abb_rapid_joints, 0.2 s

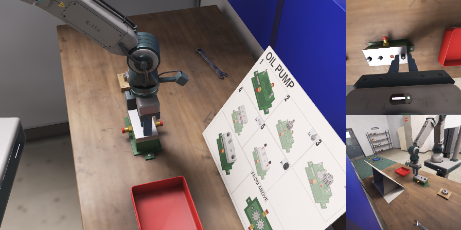R joints -34 27 -24 109 14 48 169, 517 117 80, -1 0 -100, 22 -98 0, 22. Torso joints 499. Camera 551 -626 830, 3 72 -69, 100 -4 1
MoveAbsJ [-33.7,26.7,-24.3,108.7,14.2,48.0,169.4], vmax, fine, tool0;
g_MoveTo 22.2;
Set_torso [498.8];

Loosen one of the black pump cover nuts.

MoveAbsJ [-35.3,28.0,-26.5,109.4,16.5,46.8,167.4], vmax, fine, tool0;
